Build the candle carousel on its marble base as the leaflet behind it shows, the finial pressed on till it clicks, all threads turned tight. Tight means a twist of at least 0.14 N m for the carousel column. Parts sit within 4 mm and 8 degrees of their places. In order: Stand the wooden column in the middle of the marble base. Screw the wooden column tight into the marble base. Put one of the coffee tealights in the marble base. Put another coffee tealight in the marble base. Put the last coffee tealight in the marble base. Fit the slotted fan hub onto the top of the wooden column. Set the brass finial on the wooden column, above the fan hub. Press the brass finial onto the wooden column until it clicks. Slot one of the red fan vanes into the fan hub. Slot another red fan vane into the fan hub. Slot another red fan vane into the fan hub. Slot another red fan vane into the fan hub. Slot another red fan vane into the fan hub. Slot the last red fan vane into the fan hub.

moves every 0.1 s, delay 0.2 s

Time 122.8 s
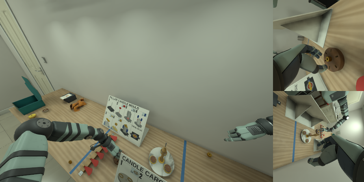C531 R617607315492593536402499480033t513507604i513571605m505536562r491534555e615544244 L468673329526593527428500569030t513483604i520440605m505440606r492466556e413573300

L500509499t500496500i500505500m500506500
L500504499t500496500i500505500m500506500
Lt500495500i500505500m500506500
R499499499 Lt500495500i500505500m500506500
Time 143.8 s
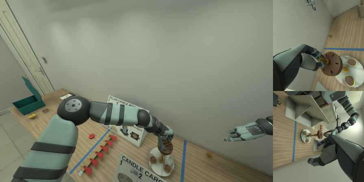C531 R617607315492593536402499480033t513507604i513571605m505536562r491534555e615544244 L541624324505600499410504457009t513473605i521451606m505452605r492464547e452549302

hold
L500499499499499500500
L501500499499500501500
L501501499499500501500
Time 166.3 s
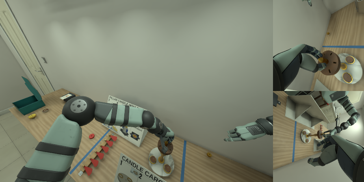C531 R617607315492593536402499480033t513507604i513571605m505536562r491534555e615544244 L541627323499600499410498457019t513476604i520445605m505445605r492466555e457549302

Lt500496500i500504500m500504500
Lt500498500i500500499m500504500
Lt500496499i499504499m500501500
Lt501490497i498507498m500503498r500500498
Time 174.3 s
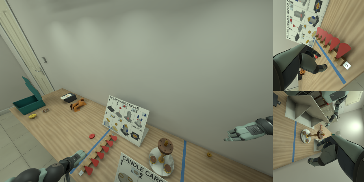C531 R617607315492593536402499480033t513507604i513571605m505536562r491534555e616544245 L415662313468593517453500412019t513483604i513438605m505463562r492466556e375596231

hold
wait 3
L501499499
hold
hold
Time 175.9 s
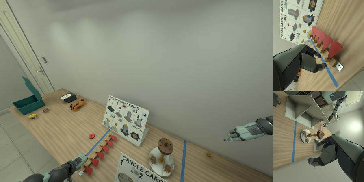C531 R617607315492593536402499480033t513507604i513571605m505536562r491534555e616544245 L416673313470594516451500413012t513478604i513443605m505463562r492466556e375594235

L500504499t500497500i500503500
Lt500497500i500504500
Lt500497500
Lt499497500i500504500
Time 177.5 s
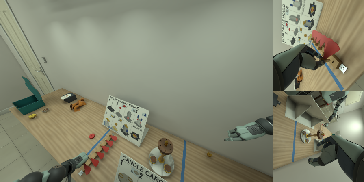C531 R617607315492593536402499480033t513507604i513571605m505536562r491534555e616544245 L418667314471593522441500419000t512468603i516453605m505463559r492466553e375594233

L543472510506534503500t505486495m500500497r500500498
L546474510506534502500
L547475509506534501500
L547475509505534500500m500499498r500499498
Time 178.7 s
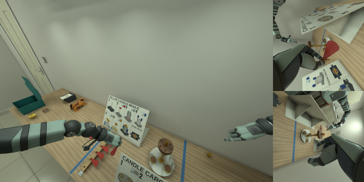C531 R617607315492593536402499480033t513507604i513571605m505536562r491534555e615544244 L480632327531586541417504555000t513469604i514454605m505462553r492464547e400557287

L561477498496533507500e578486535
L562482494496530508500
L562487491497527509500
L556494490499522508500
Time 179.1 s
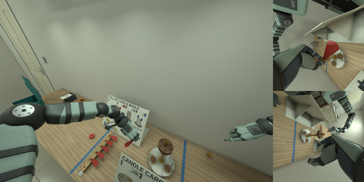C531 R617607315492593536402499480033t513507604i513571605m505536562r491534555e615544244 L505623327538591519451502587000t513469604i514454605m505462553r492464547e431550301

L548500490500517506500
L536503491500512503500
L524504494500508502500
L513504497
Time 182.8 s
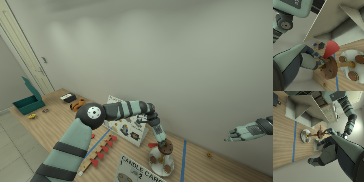C531 R617607315492593536402499480033t513507604i513571605m505536562r491534555e615544244 L534627322533594502477506597000t513468604i515453605m505462553r492464547e462558304

hold
Lt504485494
hold
L498502499498500499500
L498505499497500499500
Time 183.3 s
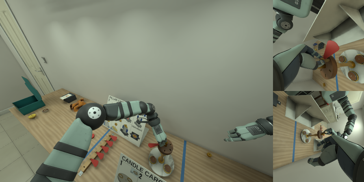C531 R617607315492593536402499480033t513507604i513571605m505536562r491534555e615544244 L534627322533594502477506597000t513468604i515453605m505462553r492464547e462558304

L498506500497499499500
L498505500498499498500
hold
L499500499499500499500
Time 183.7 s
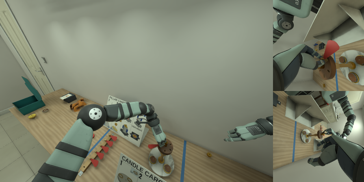C531 R617607315492593536402499480033t513507604i513571605m505536562r491534555e615544244 L534629322534594499477510597000t514468604i515453605m505462553r492464547e462560305

L499500499
hold
hold
hold
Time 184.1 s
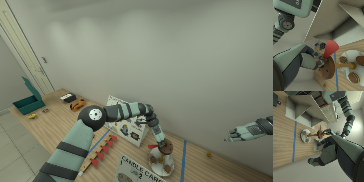C531 R617607315492593536402499480033t513507604i513571605m505536562r491534555e615544244 L534630322535593497476512596000t514468604i515453605m505462553r492464547e461562306

Lt503489496i501512496
L499501498t501496499i500504499
L499500498t500501500i499500500
Li500500499
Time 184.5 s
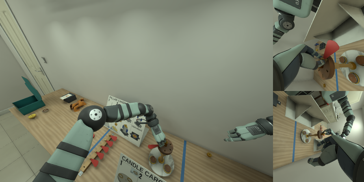C531 R617607315492593536402499480033t513507604i513571605m505536562r491534555e615544244 L534630322535593497476512596000t514468604i516453605m505462553r492464547e461562306

Lt500501500i500499500
Lt500501500i500499500
Lt500503500i500497500
L498499499t500507500i499493500m500501503r500501502
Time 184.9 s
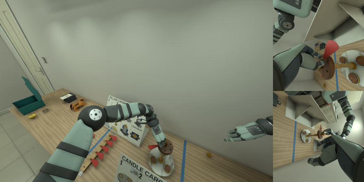C531 R617607315492593536402499480033t513507604i513571605m505536562r491534555e615544244 L534630322535593497476512596001t514470604i515451605m505462553r492464547e461562306

Lt500508500i499493500m500501506r500502505
Lt499506500i498494500m500501506r500502506
Lm500500505
L499498499m500500504r500500504
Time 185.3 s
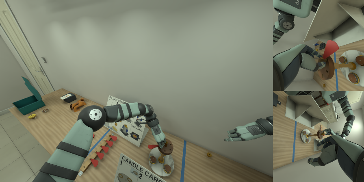C531 R617607315492593536402499480033t513507604i513571605m505536562r491534555e615544244 L534630322535593497476512596008t514476604i515446605m505463556r492465549e461562306

L498490499t500504500i499496500m500500502
L495482499500497500500t500505500i499495500m500500502
L486479500501489500500r500500501
L476481502501479500500
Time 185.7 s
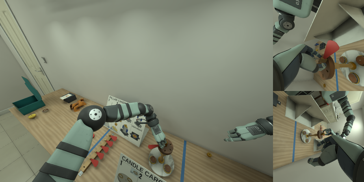C531 R617607315492593536402499480033t513507604i513571605m505536562r491534555e615544244 L534629322535593497476512596013t513479604i513442605m505464561r492466554e461561305

L462485504501472500500e435491497
L451490505502467500500e427497492
L444495506502465501500
L443499505501466501500
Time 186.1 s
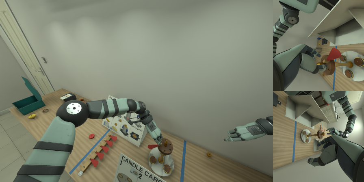C531 R617607315492593536402499480033t513507604i513571605m505536562r491534555e615544244 L525621324534594508452511587020t513483604i512438605m505463562r492466555e443555305

L443504505501465501500
L442508504502465501500
L442512503502465501500e448513467
L442515502501464501500e452517465
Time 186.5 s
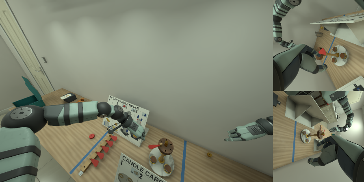C531 R617607315492593536402499480033t513507604i513571605m505536562r491534555e615544244 L499621327523594527412508548020t513483604i512438605m505463562r492466555e407556292

L442519500500465501500e459519465
L443521500500465502500e465521466
L443525498500465502500e470522466
L444528497500465502500e475522467
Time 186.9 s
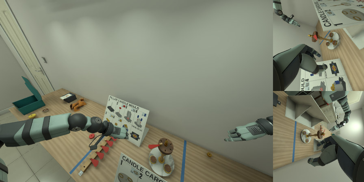C531 R617607315492593536402499480033t513507604i513571605m505536562r491534555e616544245 L475629328505593535400506499020t513483604i512438605m505463562r492466555e389564277

L445530496500466502500e480525470
L445534494500466502500
L447536492500467502500
L449537491500469502500
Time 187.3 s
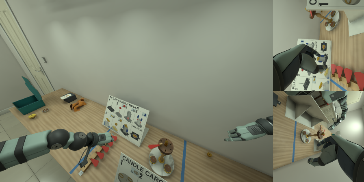C531 R617607315492593536402499480033t513507604i513571605m505536562r491534555e615544245 L454639327487593533410504456020t513483604i512438605m505463562r492466555e381571267

L453534491499473502500
L458530491499477501500
L468523493500484501500
L478516494500490501500
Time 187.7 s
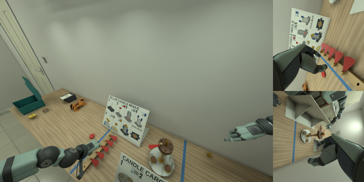C531 R617607315492593536402499480033t513507604i513571605m505536562r491534555e616544245 L432654324472593524437501422020t513483604i512438605m505463562r492466555e376581256

L487509497500494501500
L493505498500497500500
hold
hold
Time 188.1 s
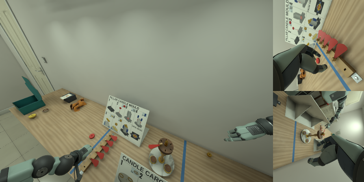C531 R617607315492593536402499480033t513507604i513571605m505536562r491534555e616544245 L422662321467593518452500412020t513483604i512438605m505463562r492466555e375584250

hold
hold
hold
L501499499
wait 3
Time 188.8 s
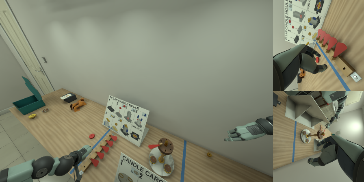C531 R617607315492593536402499480033t513507604i513571605m505536562r491534555e616544245 L421662321468593517453500412020t513483604i512438605m505463562r492466555e375584250

L499507501500500499500t500497500i500504500
L499515503t500495500i500505500
L499522504499501498500i500506500
L499524505t500496500i500506500
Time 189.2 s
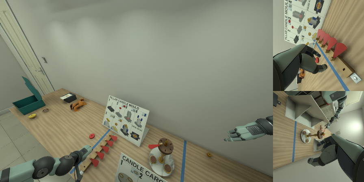C531 R617607315492593536402499480033t513507604i513571605m505536562r491534555e616544245 L421665322468593517453500412016t513481604i513440606m505463562r492466555e376584252

L499523503t500497500i500506500
L500519502t500497500i501506500
L500513501t500497500i501506500
L500508500t500497500i501506500
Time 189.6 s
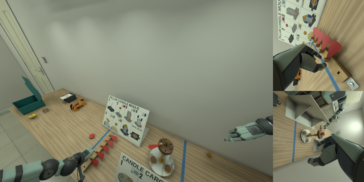C531 R617607315492593536402499480033t513507604i513571605m505536562r491534555e616544245 L421674323470594517452500412009t513477604i513447606m505463562r492466555e378583260

L500504499t500496500i501506500
Li501506500
Lt499496500i500506499
Lt500496500i500502499
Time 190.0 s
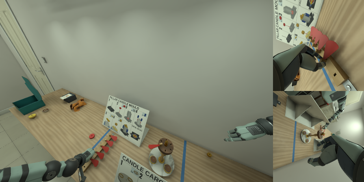C531 R617607315492593536402499480033t513507604i513571605m505536562r491534555e616544245 L421677324470594517452500412003t513474604i514453606m505463562r492466555e379584262

Lt499500500i500504499
Lt501494498i502510497m500500499r500500499
Lt501488496i503516494m500500497r500500497
Lt502484494i504520491
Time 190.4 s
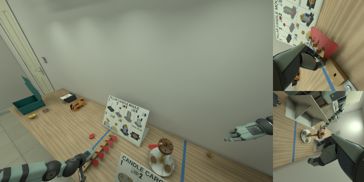C531 R617607315492593536402499480033t513507604i513571605m505536562r491534555e616544245 L421677324470594517452500412001t513472604i514455606m505463562r492466555e379584262

L499499499m500500497
L499490498t502483494m500500497r500500498
L501480499r500500498
L511471503501503499500m500500497r500500498
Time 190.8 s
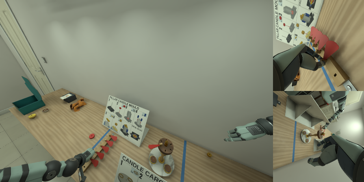C531 R617607315492593536402499480033t513507604i513571605m505536562r491534555e616544245 L421676324470594517452500412000t513471604i514456606m506463559r492466552e379584262

L523468508503507497500r500500498
L536465512504512497500
L544465514504515496500m500500498r500500498
L549464514504517496500
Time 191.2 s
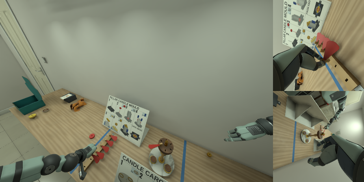C531 R617607315492593536402499480033t513507604i513571605m505536562r491534555e616544245 L428665327473594521446504416000t513471604i514457605m506463556r492466550e378582259

L551464512504518496500e513484527
L552465509503518496500m500499498r500499499e515482527
L552465507502519496500e518481528
L552465505502520497500
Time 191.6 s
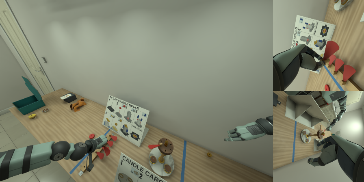C531 R617607315492593536402499480033t513507604i513571605m505536562r491534555e615544245 L449650333485594532428512432000t513471604i514457605m506463554r492466548e381575268

L553464503502520497500
L553465499501521497500r500499499
L553465497500521498500
L553466493500522500500
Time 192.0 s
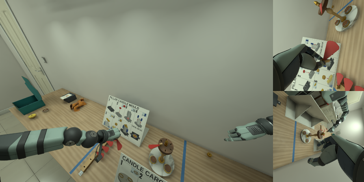C531 R617607315492593536402499480033t513507604i513571605m505536562r491534555e615544245 L474634335501593536411517459000t513471604i514457605m506462553r492465548e392564281

L553467489499522501500
L553468484499522502500e536478520
L553470480500523503500
L553475475500523505500
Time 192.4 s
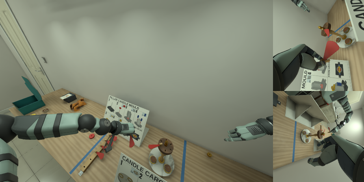C531 R617607315492593536402499480033t513507604i513571605m505536562r491534555e615544244 L494622332510594534403516484000t513471604i514457605m506462553r492464547e402555288

L554480472500522506500
L554490469501521507500
L553501470502519508500e558490513
L547512478502514506500
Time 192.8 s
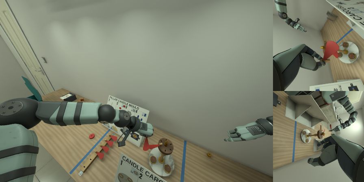C531 R617607315492593536402499480033t513508604i513571605m505536562r491534555e615544244 L520612321512595530402507520000t513471604i514457605m506462553r492464547e426544296

L540520487502509504500
L528521495501505502500
L518517499
L509510501
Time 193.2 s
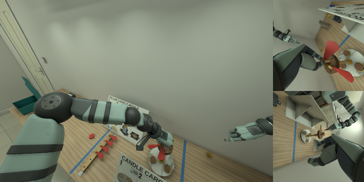C531 R617607315492593536402499480033t513507604i513571605m505536562r491534555e615544244 L536618315510595530406499534000t513471604i514457605m506462553r492464547e442544300

L504506500501500500500
hold
hold
hold
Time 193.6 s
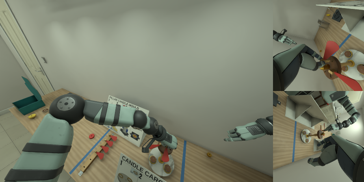C531 R617607315492593536402499480033t513507604i513571605m505536562r491534555e615544244 L540622315510595531406498535000t513471604i514457605m506462553r492464547e449547301

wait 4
L498499499
hold
hold
hold
L498502500499500499500t502482493i503517492
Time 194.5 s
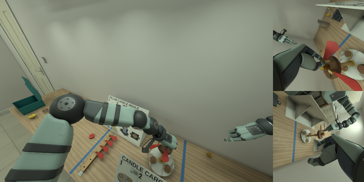C531 R617607315492593536402499480033t513507604i513571605m505536562r491534555e615544244 L540622315510595531406498535000t513471604i514457605m506462553r492464547e449547301

L497505501498499499500
hold
L498502500
L499500499500500499500
hold
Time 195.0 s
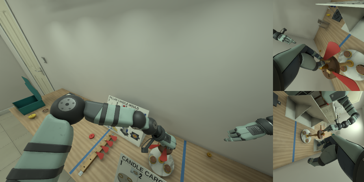C531 R617607315492593536402499480033t513507604i513571605m505536562r491534555e615544244 L540624316510595529406500534000t512471604i515456606m506462553r492464547e449548302

L499500499
L499500499
hold
Lt505483494
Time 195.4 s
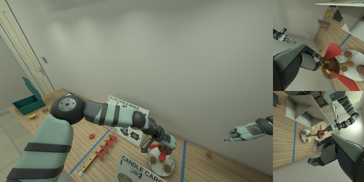C531 R617607315492593536402499480033t513507604i513571605m505536562r491534555e615544244 L540624316511595529406500534000t511470604i515456606m506462553r492464547e449548302

Lt505485495i502517493
Lt505486495i501515494
Lt505488496i502514495
hold
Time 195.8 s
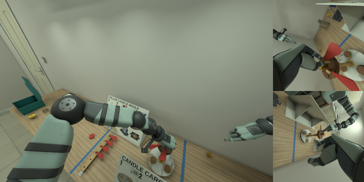C531 R617607315492593536402499480033t513507604i513571605m505536562r491534555e615544244 L540624316511595529406500534000t512470604i516456606m506462553r492464547e449548302

Lt505489497
Lt506490497
hold
Lt507491497
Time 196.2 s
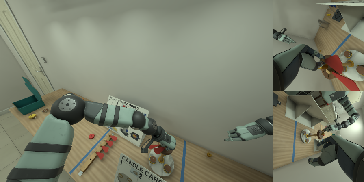C531 R617607315492593536402499480033t513507604i513571605m505536562r491534555e615544244 L540624316511595529406500534000t511470604i523460605m506462553r492464547e449548302

hold
hold
hold
hold
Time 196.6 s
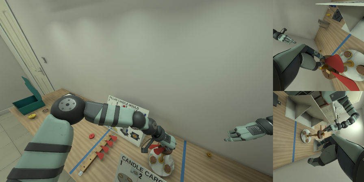C531 R617607315492593536402499480033t513507604i513571605m505536562r491534555e615544244 L540624316511595529406500534000t511470604i523460605m506462553r492464547e449548302

Lt507492498
hold
hold
hold
